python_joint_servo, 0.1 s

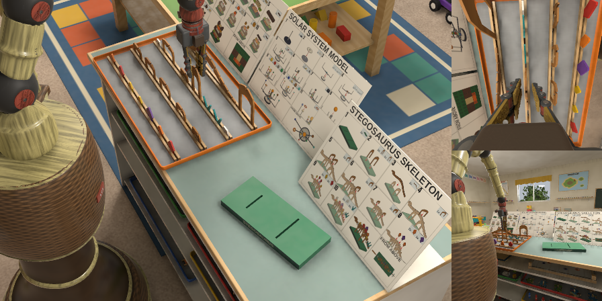R joints -53 27 29 88 0 36 105, 388 473 123, 0 0 -100, -79 -61 0, 25. Torso joints 246. Camera 743 -1068 1466, -11 67 -74, 99 16 -1
arm.servo_j([-0.922, 0.463, 0.502, 1.537, 0.004, 0.635, 1.835])
arm.gripper.move(0.025)
torso.move(0.246)

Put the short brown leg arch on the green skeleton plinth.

arm.gripper.move(0.000)
